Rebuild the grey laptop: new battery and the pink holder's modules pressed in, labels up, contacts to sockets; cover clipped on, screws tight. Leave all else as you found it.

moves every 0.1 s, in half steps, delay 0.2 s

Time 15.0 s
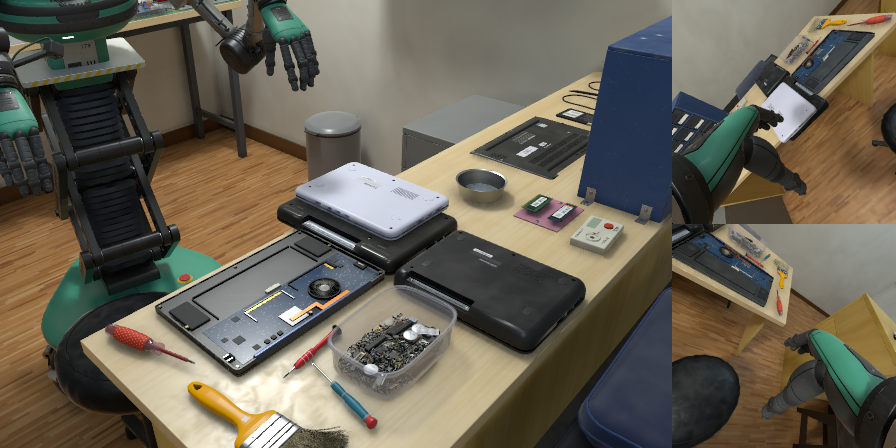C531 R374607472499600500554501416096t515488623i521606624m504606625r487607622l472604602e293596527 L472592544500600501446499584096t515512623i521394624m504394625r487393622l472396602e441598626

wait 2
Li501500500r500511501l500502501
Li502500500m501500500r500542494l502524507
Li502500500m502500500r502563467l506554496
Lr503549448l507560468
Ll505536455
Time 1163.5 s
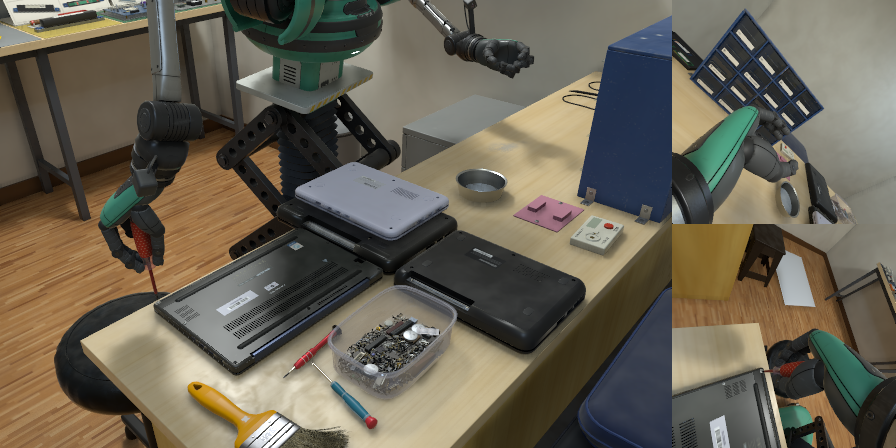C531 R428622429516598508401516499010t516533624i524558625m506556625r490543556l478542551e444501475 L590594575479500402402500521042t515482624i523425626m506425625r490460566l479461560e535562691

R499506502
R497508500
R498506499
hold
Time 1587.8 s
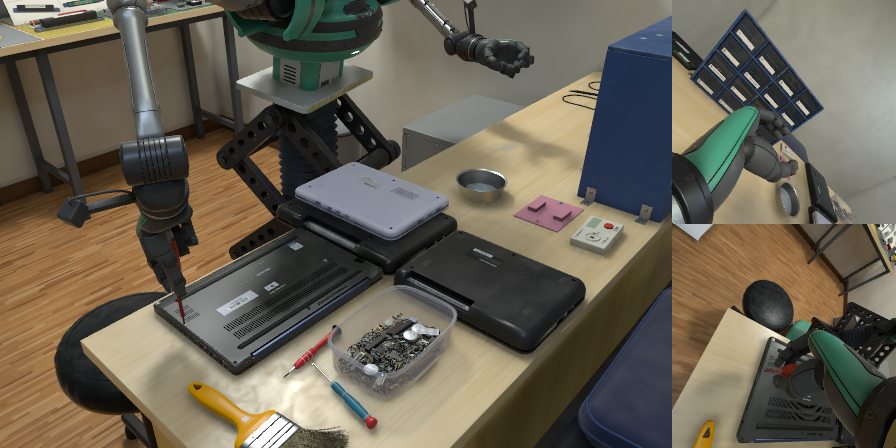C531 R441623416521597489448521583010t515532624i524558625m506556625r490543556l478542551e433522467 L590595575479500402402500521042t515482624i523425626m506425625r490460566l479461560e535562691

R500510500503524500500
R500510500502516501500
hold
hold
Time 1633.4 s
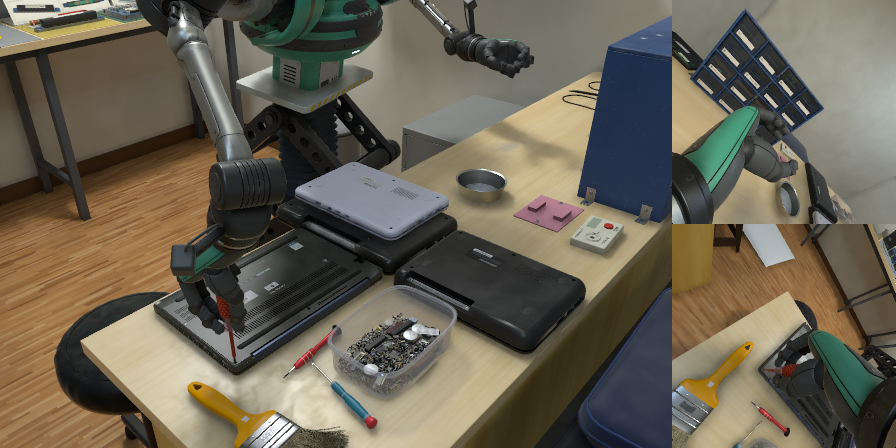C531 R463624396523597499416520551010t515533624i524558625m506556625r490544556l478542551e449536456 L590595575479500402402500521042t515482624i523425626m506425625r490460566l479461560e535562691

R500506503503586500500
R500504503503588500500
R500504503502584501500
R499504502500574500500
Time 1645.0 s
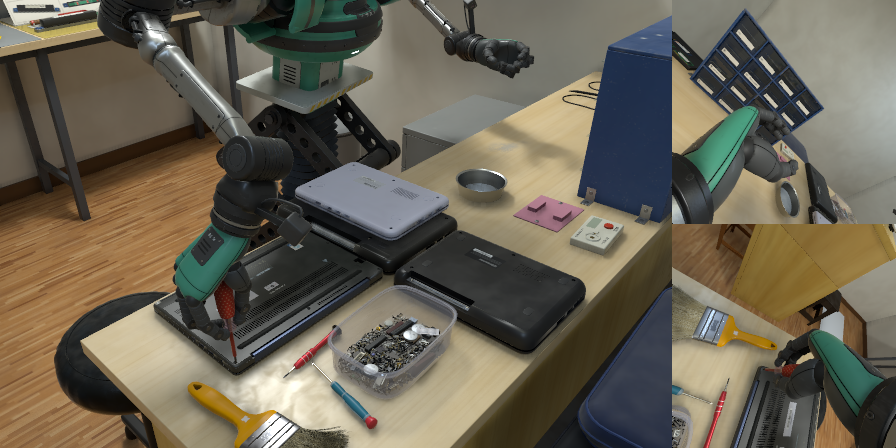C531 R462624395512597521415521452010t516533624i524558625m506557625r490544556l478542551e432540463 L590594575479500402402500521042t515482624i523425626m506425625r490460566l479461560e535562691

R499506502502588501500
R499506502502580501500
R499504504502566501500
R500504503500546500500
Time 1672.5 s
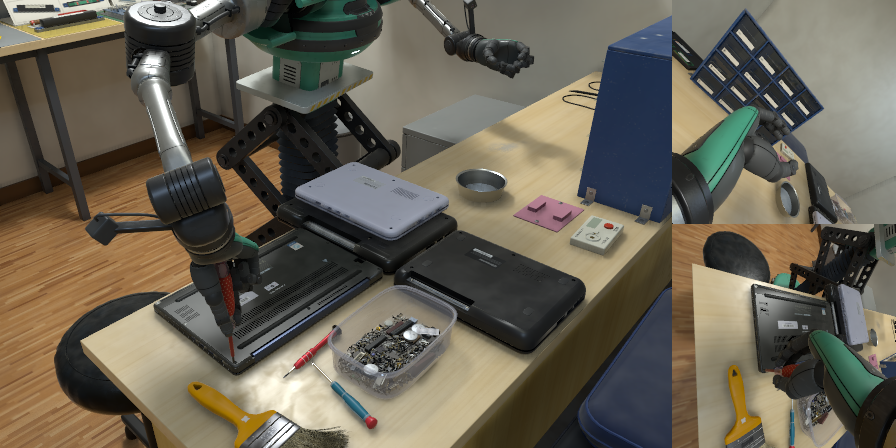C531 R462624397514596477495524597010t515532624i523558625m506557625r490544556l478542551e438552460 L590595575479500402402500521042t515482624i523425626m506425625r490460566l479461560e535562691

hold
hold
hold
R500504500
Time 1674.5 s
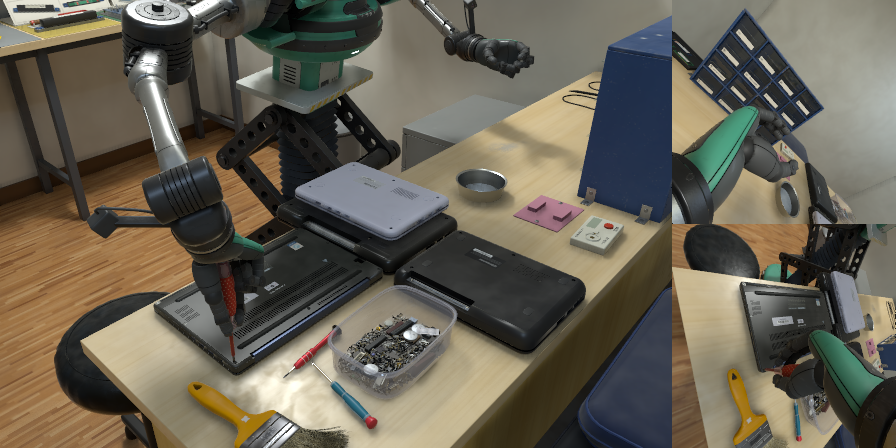C531 R463624396512596476505524597010t516533624i524559625m506557625r490544556l478542551e437552460 L590594575479500402402500521042t515482624i523425626m506425625r490460566l479461560e535562691

R501504498500514500500
R503504500500516500500
R503504500500518500500
R501504498501520498500
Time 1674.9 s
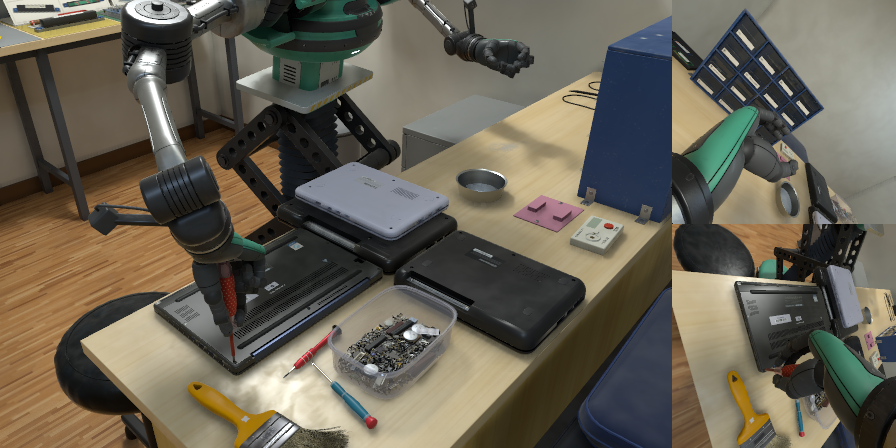C531 R463624396510596475512524596010t516533624i524559625m506557625r490544556l478542551e437551460 L590595575479500402402500521042t515482624i523425626m506425625r490460566l479461560e535562691

R501504498501522498500
R501504498500526500500
R502504501502528501500
R502506501502530501500
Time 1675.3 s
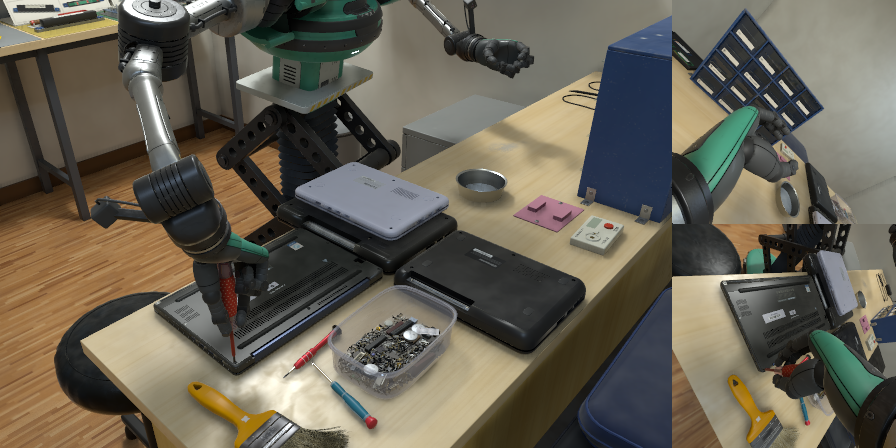C531 R463624396506596474526524594010t516533624i524559625m506557625r490544556l478542551e436551461 L590595575479500402402500521042t515482624i523425626m506425625r490460566l479461560e535562691

R501506498500532500500
R501504498501536498500
R500504500501536498500
R501504498500536500500
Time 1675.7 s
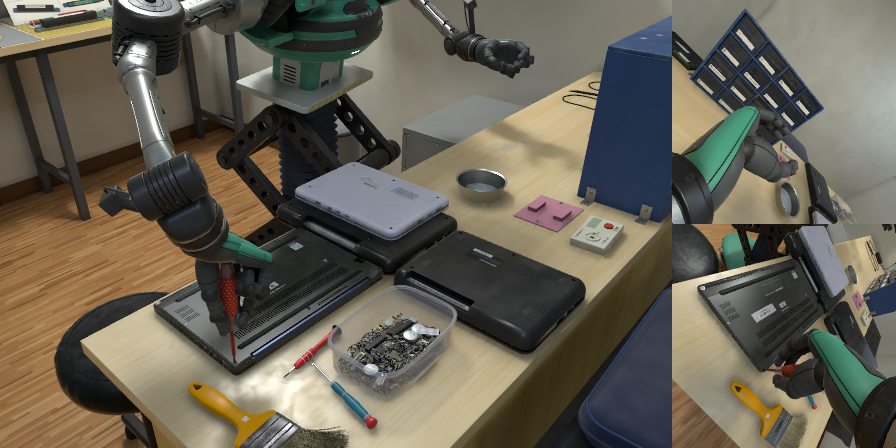C531 R463624396499596473546524585010t516533624i524558625m506557625r490544556l478542551e434549462 L590595575479500402402500521042t515482624i523425626m506425625r490460566l479461560e535562691

R501506498502538501500
R500504500503538500500
R500504500501536498500
R501506498500536500500
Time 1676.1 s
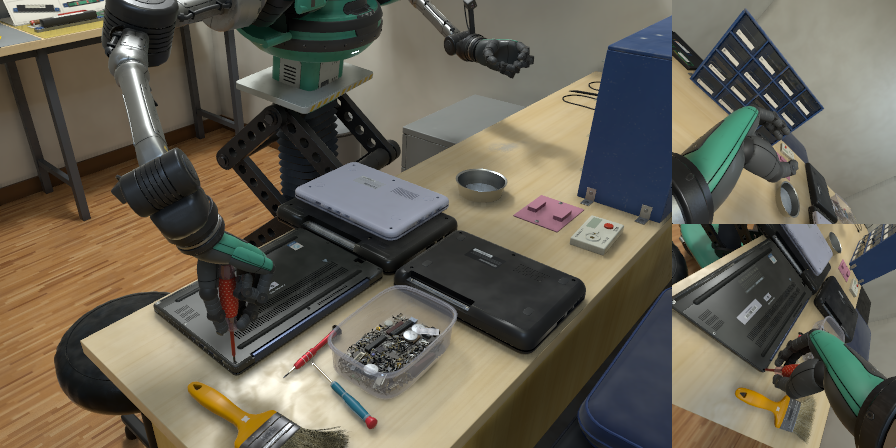C531 R464624396492596474567524570010t516533624i524558625m506557625r490544556l478542551e431546463 L590595575479500402402500521042t515482624i523425626m506425625r490460566l479461560e535562691

R501506498500536500500
R500504500500532500500
R500504500500528500500
R501506498501526498500
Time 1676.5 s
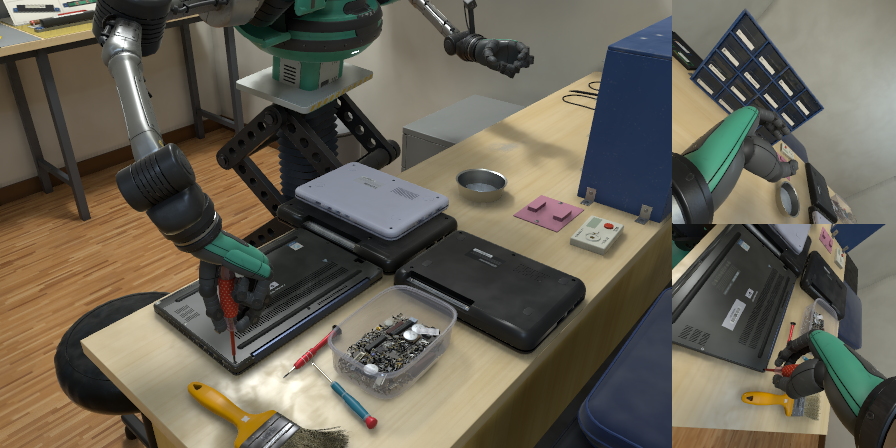C531 R464624396486596477583524551010t516533624i524558625m506557625r490544556l478542551e429542465 L590595575478500402402500522042t515482624i523425626m506425625r490460566l479461560e535562691

R500506500503526500500
R500504500502524501500
R500504500500518500500
hold
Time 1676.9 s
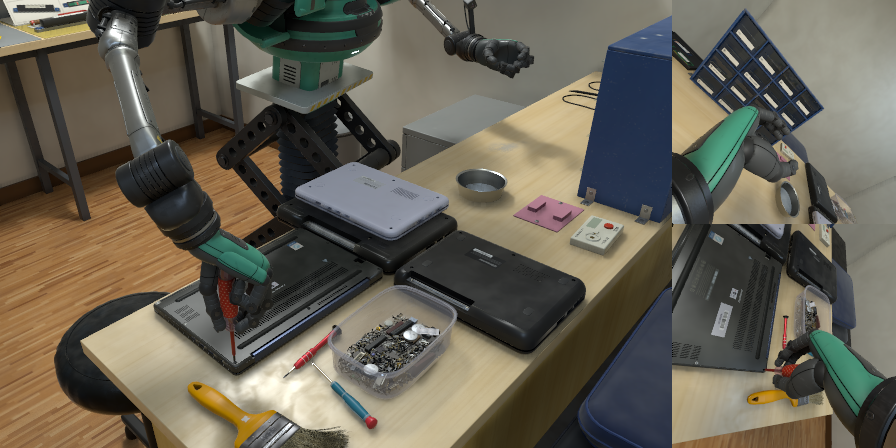C531 R464624396482596480591524534010t516533624i524558625m506557625r490544556l478542551e427540466 L590594575479500402402500521042t515482624i523425626m506425625r490460566l479461560e535562691

hold
R500502500
R498500499
R500500497
hold
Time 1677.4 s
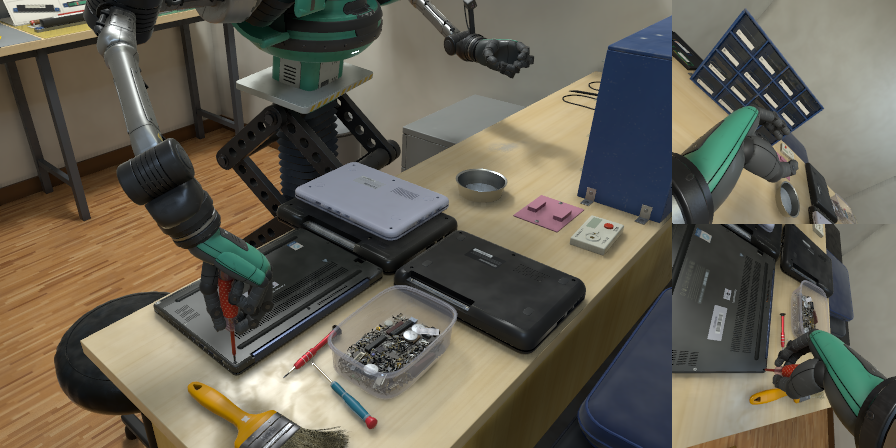C531 R464624396481596481593524529010t516533624i524558625m506557625r490544556l478542551e426539467 L590594575479500402402500521042t515482624i523425626m506425625r490460566l479461560e535562691

R500502497
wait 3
R501500498
R500498497
R501500496
Rt501518494i498492498m499494497
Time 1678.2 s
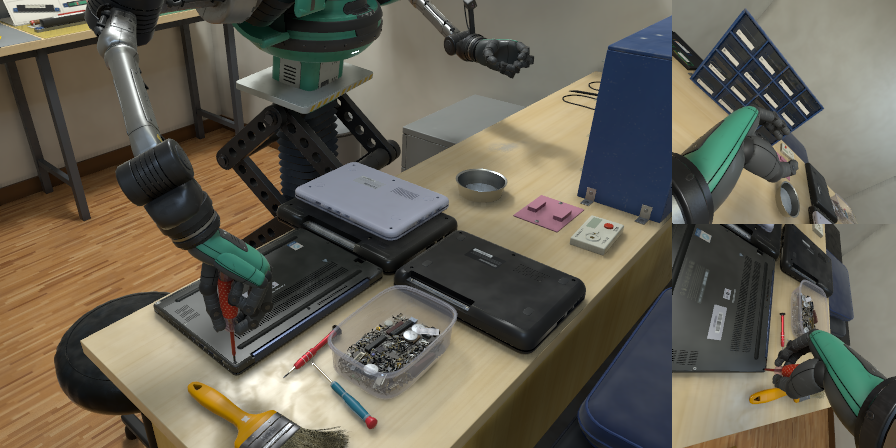C531 R464624396481596481593524529010t516533624i524559625m507557625r490544556l478542551e427539466 L590594575479500402402500521042t515482624i523425626m506425625r490460566l479461560e535562691

R501502498
hold
hold
R500502500
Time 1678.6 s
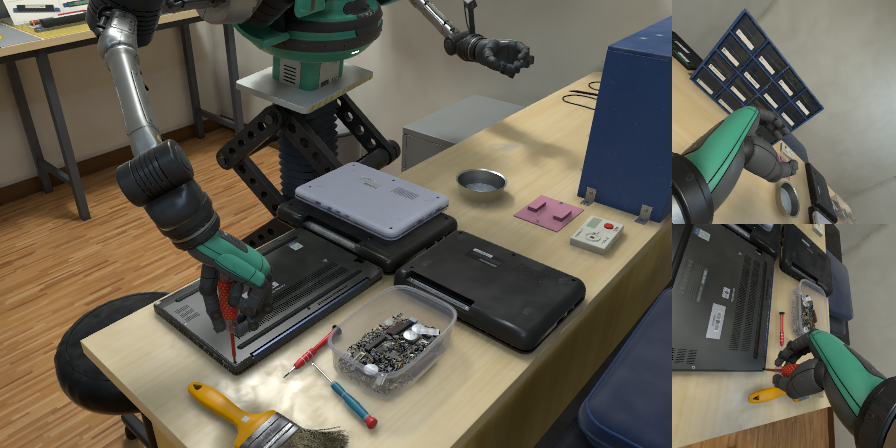C531 R464624395481596481593524529010t516533624i524559626m506557625r490544556l478542551e427539466 L590594575479500402402500521042t515482624i523425626m506425625r490460566l479461560e535562691

R500502503
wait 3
R499500502
hold
R499500502
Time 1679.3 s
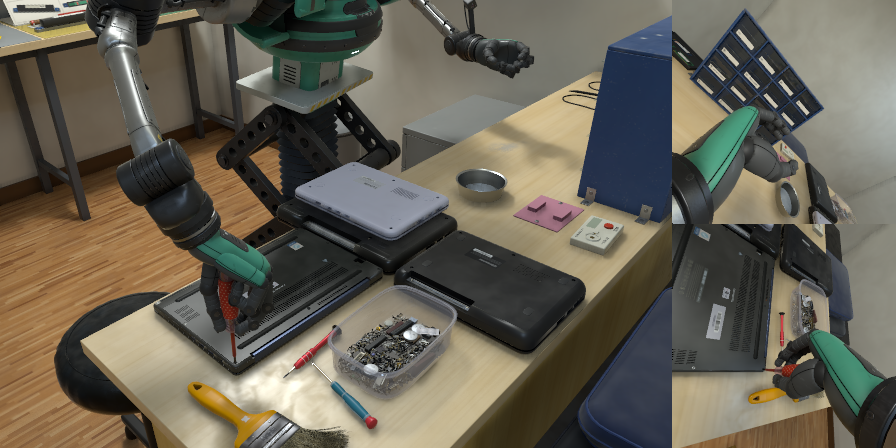C531 R464624395481596481593524529010t516533624i524559626m506557625r490544556l478542551e427539466 L590595575479500402402500521042t515482624i523425626m506425625r490460566l479461560e535562691

hold
hold
Rt500517493
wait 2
R497502500
hold
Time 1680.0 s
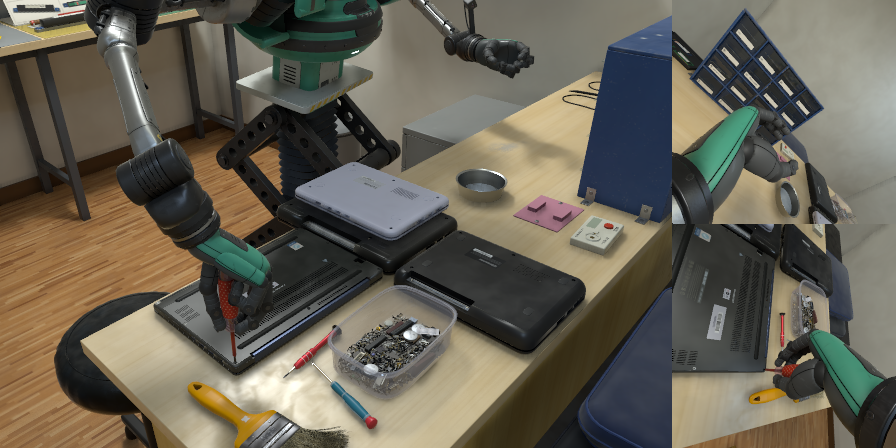C531 R464624396481596481593524529010t515533624i524559626m506557625r490544556l478542551e427539466 L590595575479500402402500521042t515482624i523425626m506425625r490460566l479461560e535562691

hold
hold
R500500500502502501500
R500502500502506501500
R501504498500512500500
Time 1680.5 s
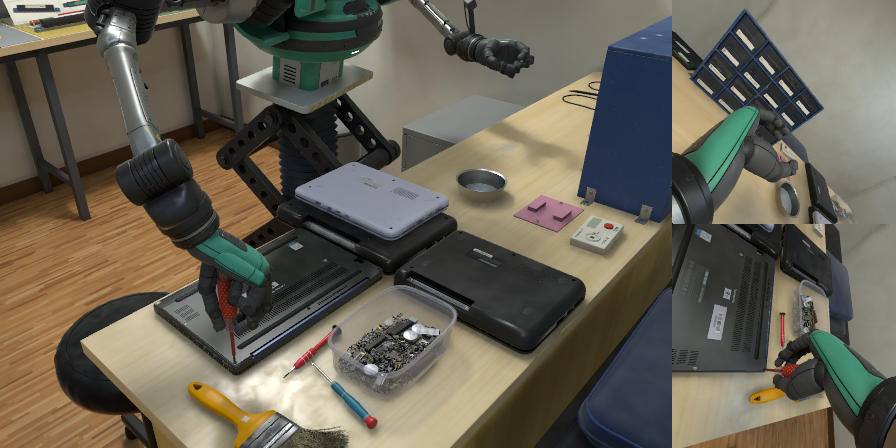C531 R463624396481596481593524529010t515533624i524559626m506556625r490544556l478542551e427539466 L590595575479500402402500521042t515482624i523425626m506425625r490460566l479461560e535562691

R501504498500516500500
R501504498500518500500
R500504497500520500500
R500504497500520500500
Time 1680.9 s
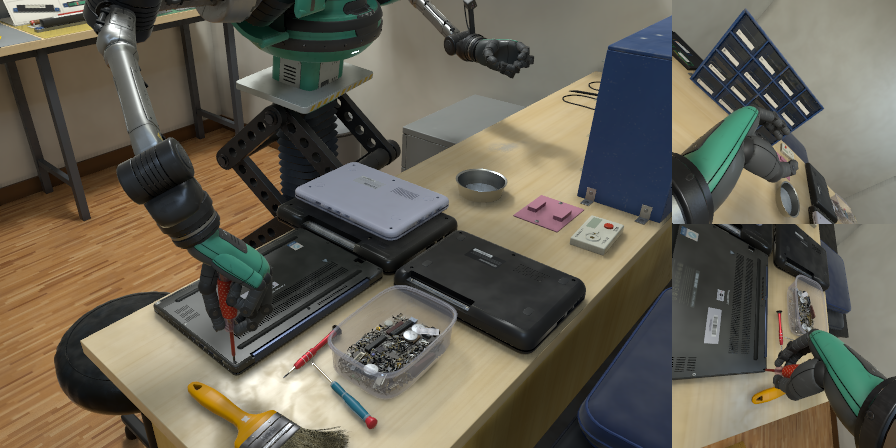C531 R464624396479596483595524520010t515533624i524558626m506556625r490544556l478542551e426538467 L590595575479500402402500521042t515482624i523425626m506425625r490460566l479461560e535562691

R500504500500524500500
R500504500500526500500
R500504497500530500500
R500506497500530500500
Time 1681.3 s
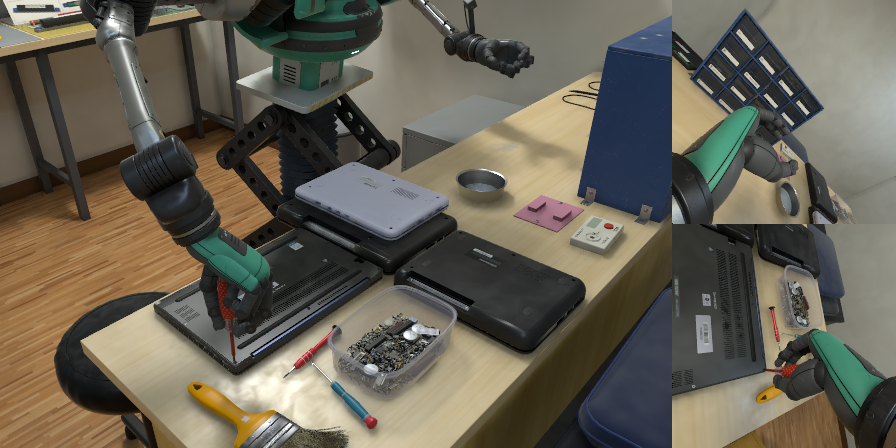C531 R464624395477596486597524504010t515533624i524558626m506556625r490544556l478542551e425536468 L590595575479500402402500521042t515482624i523425626m506425625r490460566l479461560e535562691

R501506498500534500500
R500504500500536500500
R498504499500536500500
R500504497502536501500
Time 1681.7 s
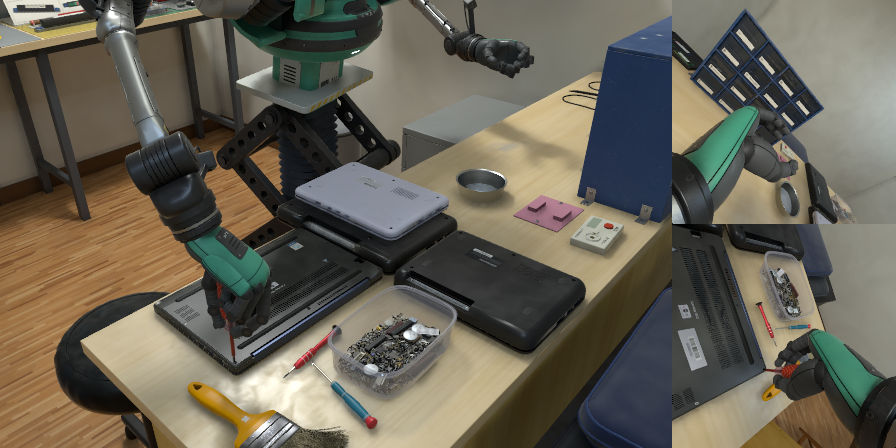C531 R464624395474596492595524482010t515532624i524558626m506556625r490544556l478542551e425533468 L590595575479500402402500521042t515482624i523425626m506425625r490460566l479461560e535562691

R501506498503536500500
R500506500500536500500
R500504500500536500500
R500504500500536500500
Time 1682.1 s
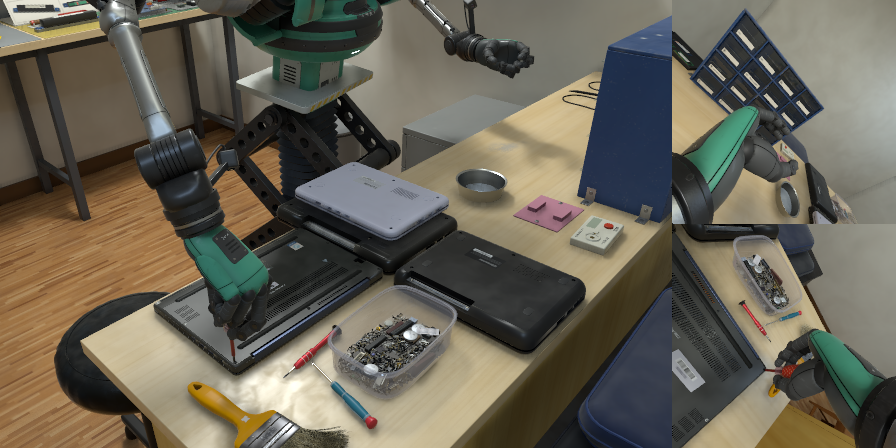C531 R463624395473596499587524458010t515532624i524558626m506556625r490544556l478542551e426530469 L590595575479500402402500521042t515482624i523425626m506425625r490460566l479461560e535562691

R498506499500534500500
R500506500503530500500
R500504500503528500500
R500504500500526500500
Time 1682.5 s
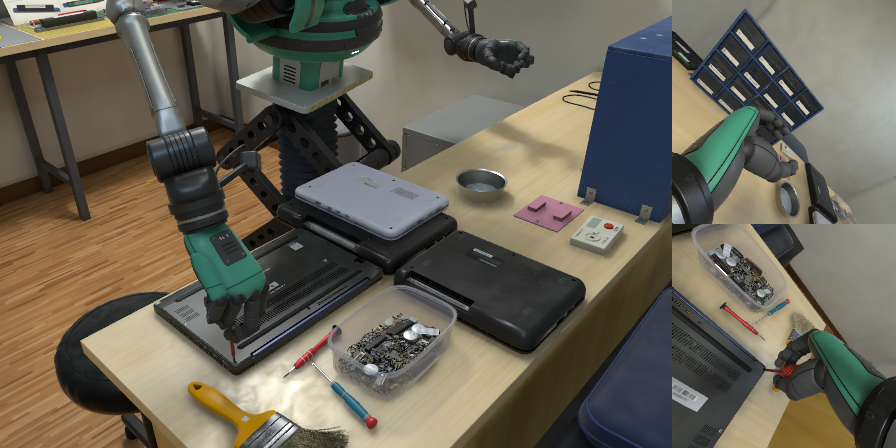C531 R463624395473596505574524437010t515533624i524558626m506556625r490544556l478542551e428525469 L590595575479500402402500521042t515482624i523425626m506425625r490460566l479461560e535562691

R499506502500524500500
R499506502500520500500
R499506502502514501500
hold
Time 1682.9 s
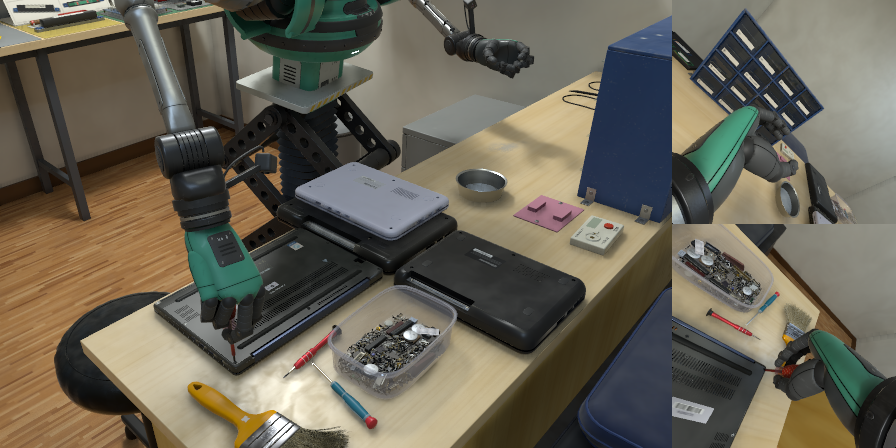C531 R463624395475596510561524425010t515533624i524558626m506556625r490544556l478542551e431521468 L590595575479500402402500521042t515482624i523425626m506425625r490460566l479461560e535562691

hold
hold
R499494502
R500484503501494498500t502517495i498492497
R500484503498464499500e477510510
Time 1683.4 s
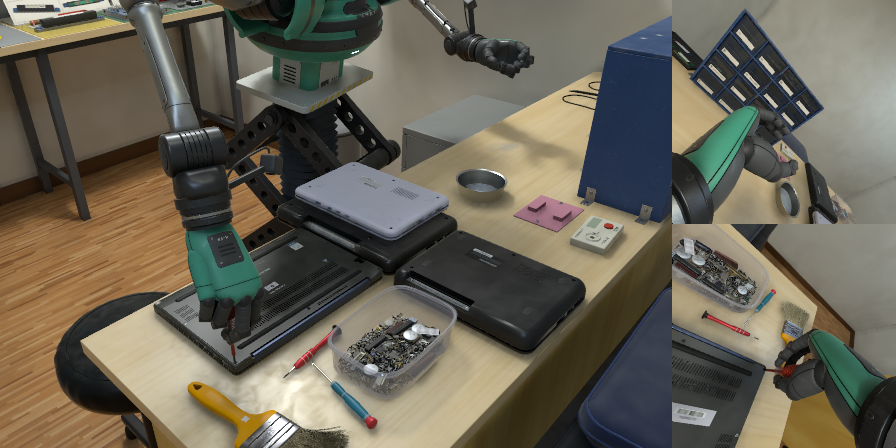C531 R463624395475596511558524422010t515533624i524558626m506556625r490544556l478542551e433520468 L590595575479500402402500521042t515482624i523425626m506425625r490460566l479461560e535562691

R502490504498430499500e460536511
R501498506498408499500
R501500506500396497500
R501500506500390500500
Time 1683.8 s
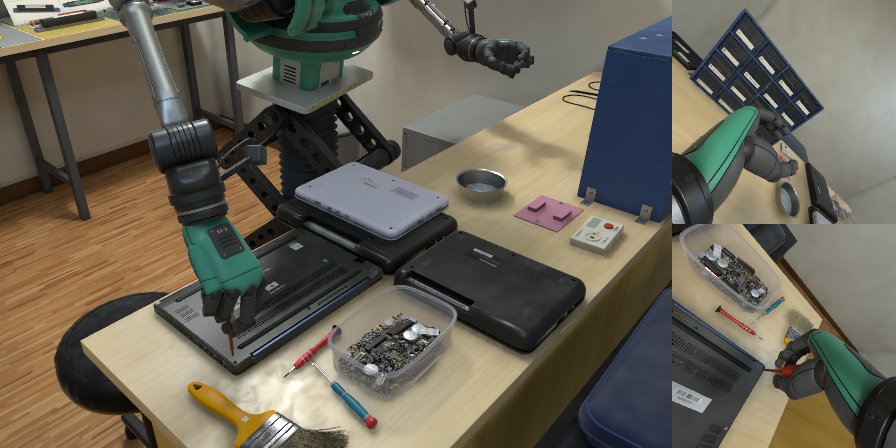C531 R463622395473596505576524439010t515533624i523558625m506556625r490544556l478542551e428523470 L590595575478500402402500522042t515482624i523425626m506425625r490460566l479461560e535562691

R499500504498388499500
R496500505498388499500
R493498505500388500500
R492500504500388500500
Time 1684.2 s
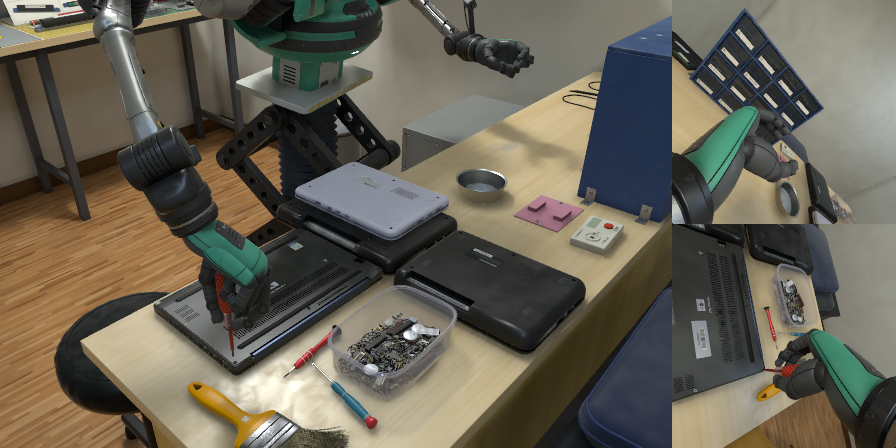C531 R463622396478596485597523510010t516533624i523559626m506556625r490544556l478542551e425535468 L590594575478500402402500522042t515482624i523425626m506425625r490460566l479461560e535562691

R492500501500388500500
R493502499500388503500
R491500498499388504500
R491500498499388504500
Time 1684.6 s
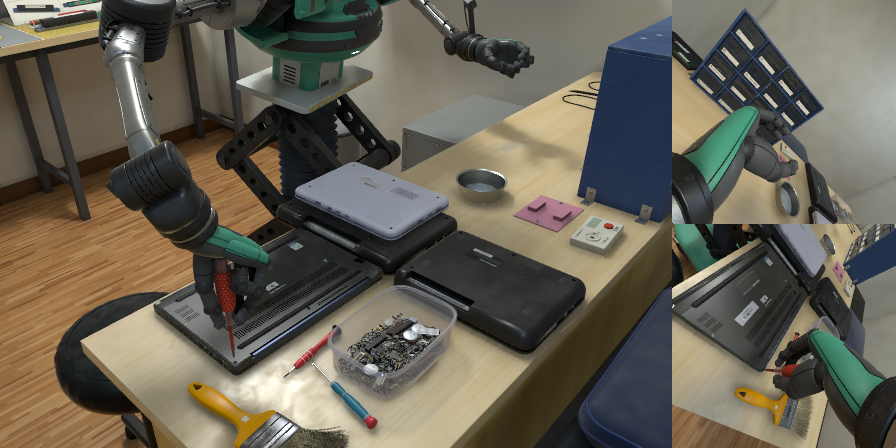C531 R463621396498597474559522578010t516533624i523559626m506556625r490544556l478542551e432546463 L590594575479500402402500521042t515482624i523425626m506425625r490460566l479461560e535562691

R493500497497388503500
R495500496497390503500
R494500495499390504500
R495502496499388504500
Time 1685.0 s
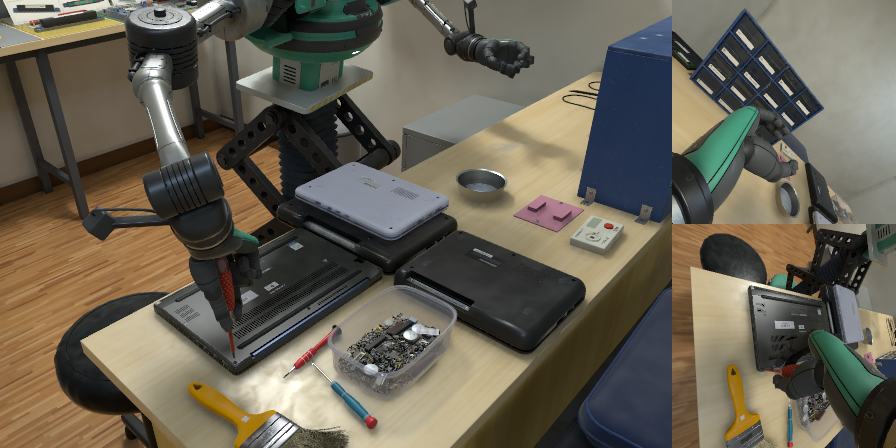C531 R463622396517597480484523596010t516533624i523559626m506556625r490544556l478542551e440554459 L590594575479500402402500521042t515482624i523425626m506425625r490460566l479461560e535562691

R497502495497388503500
R497500495497388503500
R498498496497388503500t500517494i499491497m500495498
R500500497496388502500
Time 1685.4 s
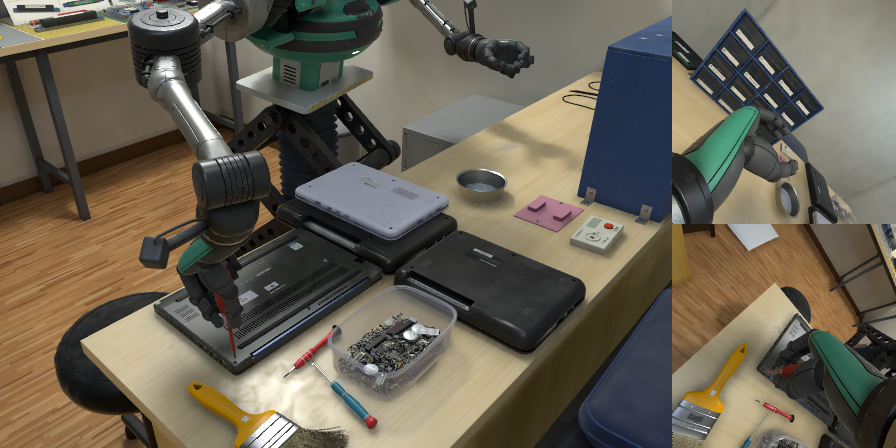C531 R462622396526597498419522554010t516533624i523559626m506556625r490544556l478542551e440554459 L590595575479500402402500521042t515482624i523425626m506425625r490460566l479461560e535562691

R503500497497390500500
R503500497497390500500
R504500498497390500500e461456525
R503500500497414500500
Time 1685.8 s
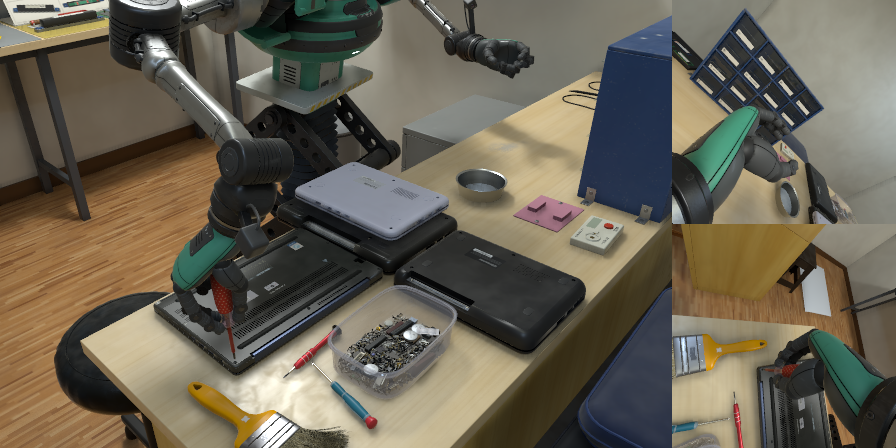C531 R462622395518597516405522478010t515533624i524558625m506557625r490544556l478542551e432546462 L590594575478500402402500522042t515482624i523425626m506425625r490460566l479461560e535562691

R502498501498456499500
hold
R500500500
hold
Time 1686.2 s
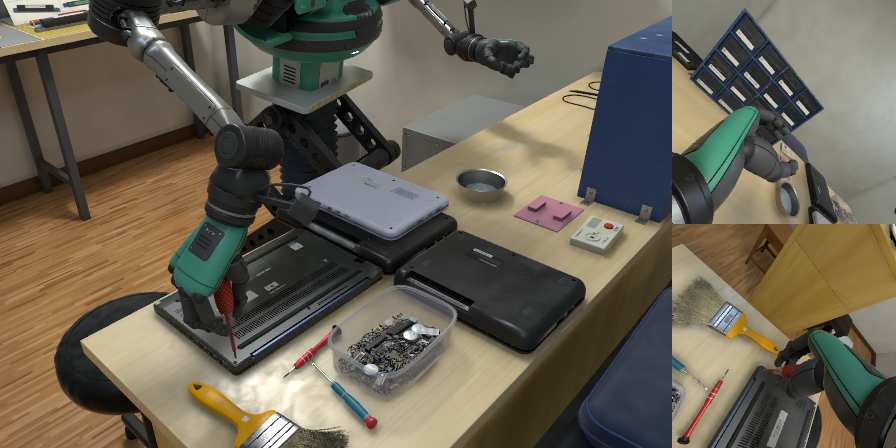C531 R462622395506597523434521428010t515533624i524558625m506557625r490544556l478542551e427539466 L590594575479500402402500521042t515482624i523425626m506425625r490460566l479461560e535562691

hold
R500506500
R500512497
hold
hold
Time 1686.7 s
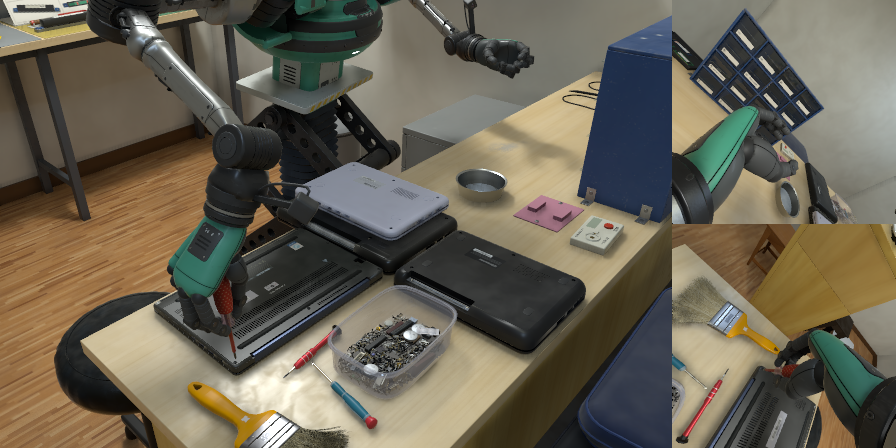C531 R462622395506597523434521428010t515533624i524558625m506557625r490544556l478542551e427539466 L590594575478500402402500522042t515482624i523425626m506425625r490460566l479461560e535562691

hold
R500500500500502500500
R499502502500516500500
R499504502500532500500
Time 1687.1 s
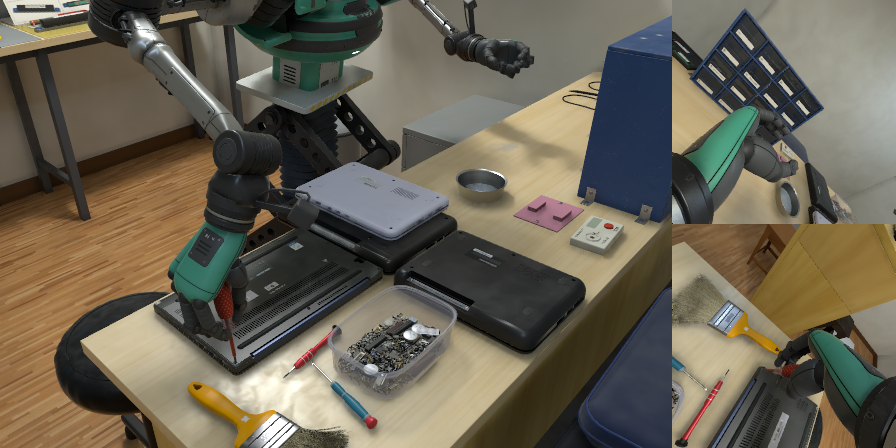C531 R462624395506597523434521428010t515533624i524558625m506557625r490544556l478542551e427540466 L590595575479500402402500521042t515482624i523425626m506425625r490460566l479461560e535562691

R499504502502548501500
R500504503502562501500
R500506503502576501500
R497504503502584501500
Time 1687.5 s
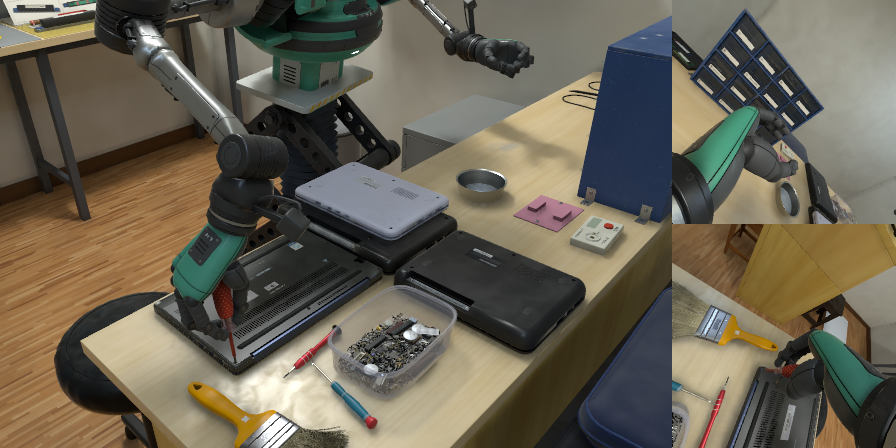C531 R462624395512597520417521448010t515533624i524558625m506557625r490544556l478542551e429542465 L590595575479500402402500521042t515482624i523425626m506425625r490460566l479461560e535562691

R497504503503588500500
R500506503501586498500
R500506503502574501500
R502506501502558501500
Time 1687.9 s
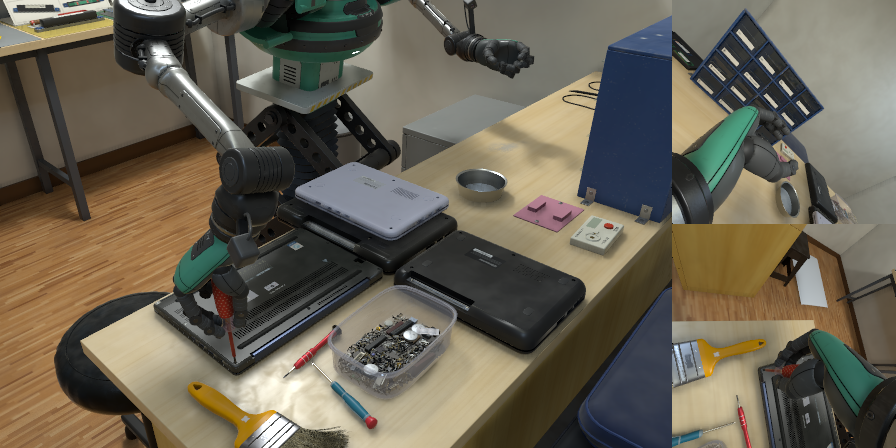C531 R462624395522597510402521504010t515533624i524558625m506556625r490544556l478542551e435549461 L590595575479500402402500521042t515482624i523425626m506425625r490460566l479461560e535562691

R500506500502534501500
Rt502517495
hold
hold
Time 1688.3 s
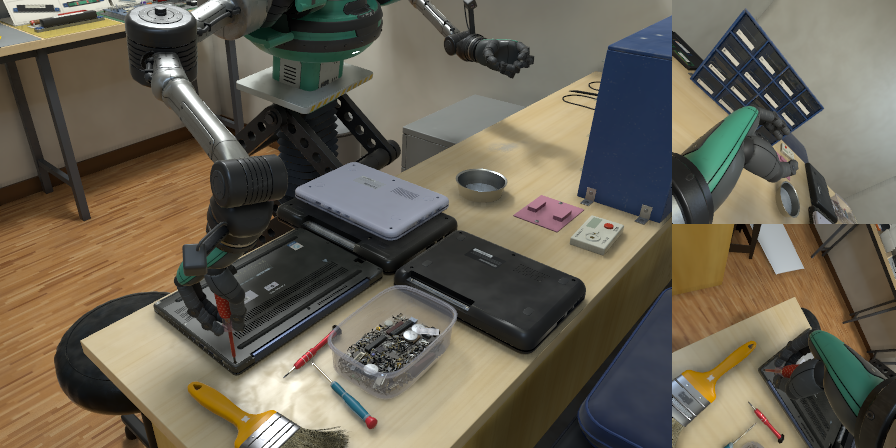C531 R462624396523597503410521538010t515532624i524558625m506556625r490544556l478542551e439553459 L590595575479500402402500521042t515482624i523425626m506425625r490460566l479461560e535562691

R502506501500508500500
R502504501500522500500
R502504501500540500500
R502506501500554500500
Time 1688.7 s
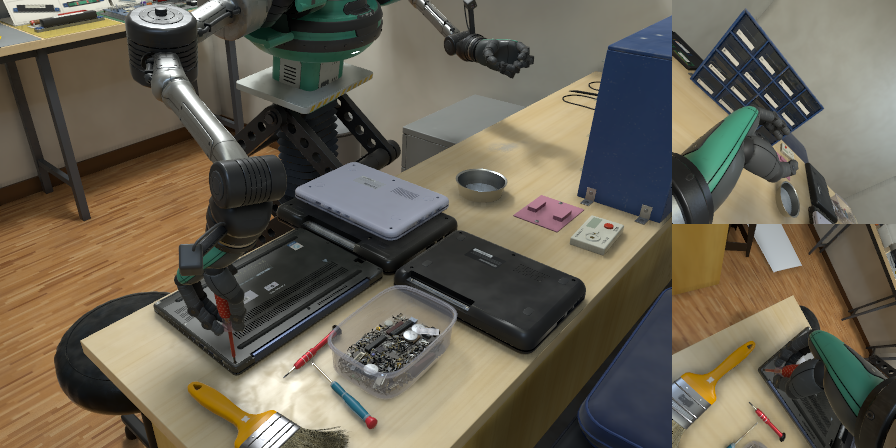C531 R462624396524597501412521542010t515532624i524558625m506556625r490544556l478542551e439553459 L590595575479500402402500521042t515482624i523425626m506425625r490460566l479461560e535562691

R503506503501568498500
R503504503501582498500
R503504503503588500500
R503506503503588500500
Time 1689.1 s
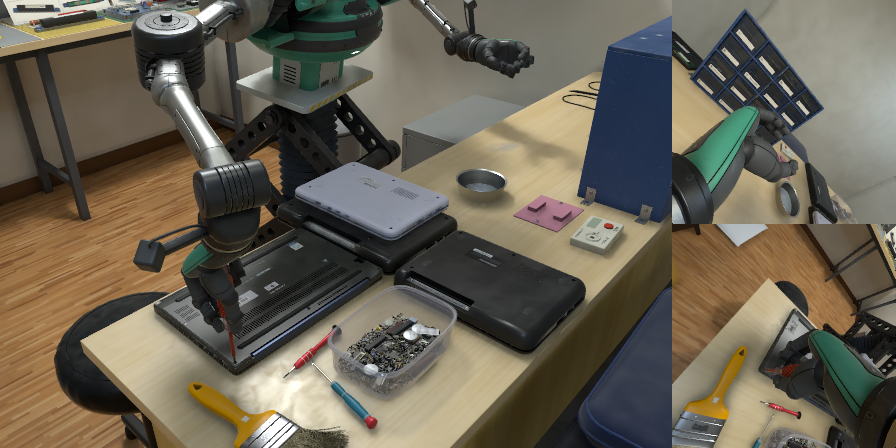C531 R463624396522597491437521574010t515533624i524558625m506556625r490544556l478542551e441555459 L590595575478500402402500522042t515482624i523425626m506425625r490460566l479461560e535562691

R503506503500580500500
R502504501500566500500
R502504501501546498500
R500504500503522500500
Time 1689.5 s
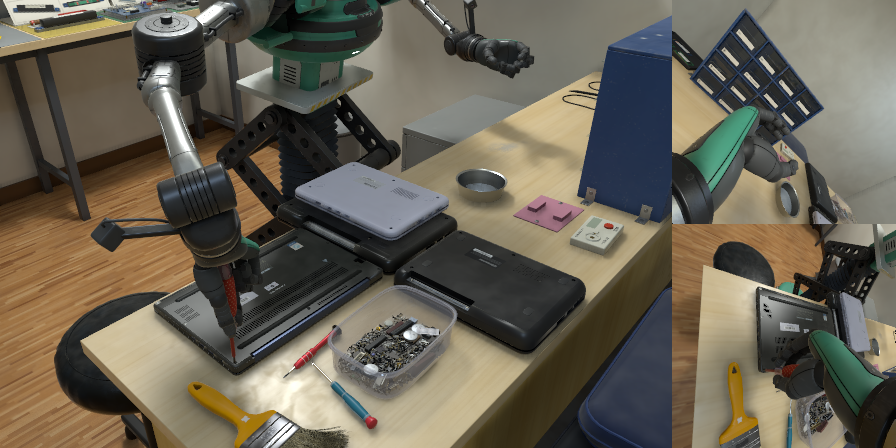C531 R463624396513597480490522597010t515532624i524558625m506556625r490544556l478542551e441556459 L590595575479500402402500521042t515482624i523425626m506425625r490460566l479461560e535562691

hold
hold
R499506502500500500500
hold
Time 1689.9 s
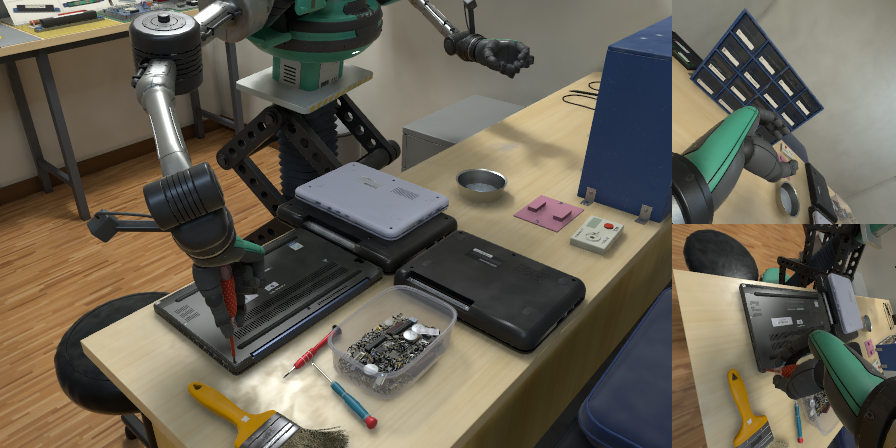C531 R463624396510597479504521598010t515532624i524558625m506556625r490544556l478542551e440555459 L590595575479500402402500521042t515482624i523425626m506425625r490460566l479461560e535562691

hold
R500504500500508500500
R501506498500522500500
R501506498502540501500
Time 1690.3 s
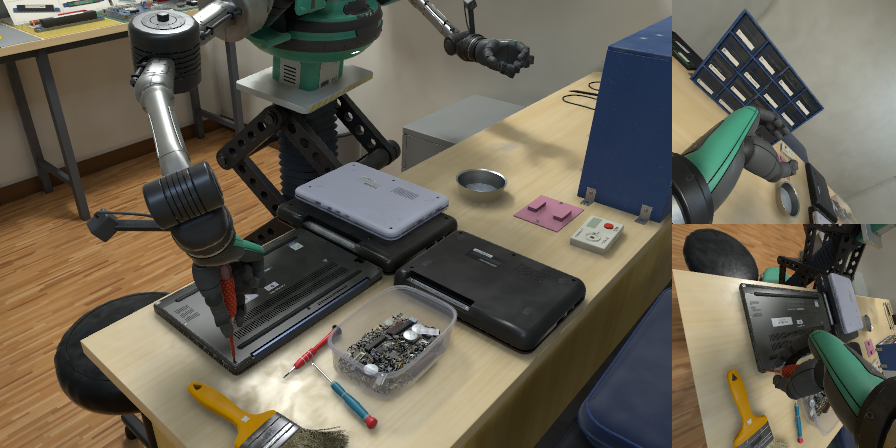C531 R463624396511597478505521598010t515532624i524558625m506556625r490544556l478542551e440555459 L590595575479500402402500521042t515482624i523425626m506425625r490460566l479461560e535562691

R503506500503556500500
R503506500501570498500
R503506500500582500500
R503504500503588500500
